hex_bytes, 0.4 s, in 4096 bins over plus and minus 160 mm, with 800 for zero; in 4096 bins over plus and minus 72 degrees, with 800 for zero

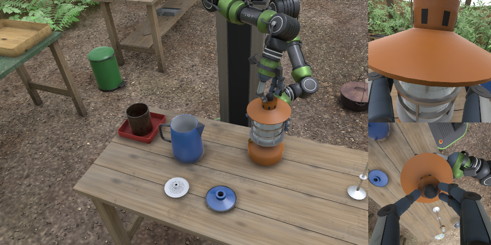R 221 694 890, 9 99 8, 73 -12 67, 34, tips 0 -26 146, 12 25 147, -12 25 147. L 225 818 895, -54 9 -84, -84 0 54, 126, tips 0 75 145, 12 -74 146, -12 -74 147. Base. Camera 1002, -7 66 74, 99 11 0

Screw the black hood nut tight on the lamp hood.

7FB8098067FD8057FAC6B8008488018007C67FB8007BC7FF800800800800800800011800800800800800800800800800800800800
